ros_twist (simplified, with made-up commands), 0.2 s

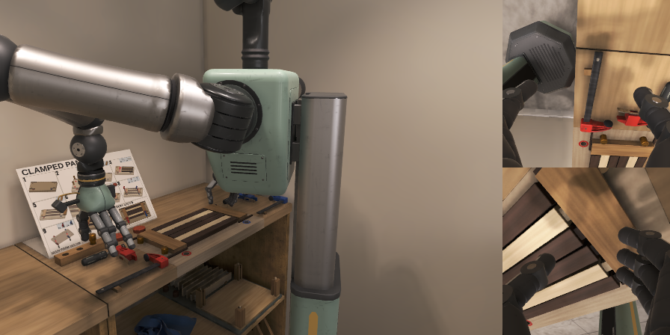R 282 -464 927, 10 13 -99, -82 -55 -15, 63, tips 0 -41 145, 23 39 147, 0 39 147, -23 39 146. L 408 150 1023, 0 1 -100, 91 -41 0, 99, tips 0 59 145, 23 -102 129, 0 -58 146, -23 -102 129. Base. Camera -119 852 1413, 20 -95 -24, -98 -21 1

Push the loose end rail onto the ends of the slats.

right_twist: {linear: {x: -0.024, y: -0.062, z: 0.004}, angular: {x: 0.06, y: -0.21, z: 1.36}}
right_gripper: {position: 0.063}
right_thumb: {thumb_x: 0.000, thumb_y: 0.000, thumb_z: 0.000}
right_index: {index_x: 0.000, index_y: 0.000, index_z: 0.000}
right_middle: {middle_x: 0.000, middle_y: 0.000, middle_z: 0.000}
right_ring: {ring_x: 0.000, ring_y: 0.000, ring_z: 0.000}
left_twist: {linear: {x: 0.002, y: 0.000, z: -0.001}, angular: {x: 0.00, y: 0.00, z: 0.00}}
left_gripper: {position: 0.100}
left_thumb: {thumb_x: 0.000, thumb_y: 0.000, thumb_z: 0.000}
left_index: {index_x: 0.000, index_y: 0.000, index_z: 0.000}
left_middle: {middle_x: 0.000, middle_y: 0.000, middle_z: 0.000}
left_ring: {ring_x: 0.000, ring_y: 0.000, ring_z: 0.000}
cmd_vel: {linear: {x: 0.000, y: 0.000}, angular: {z: 0.00}}
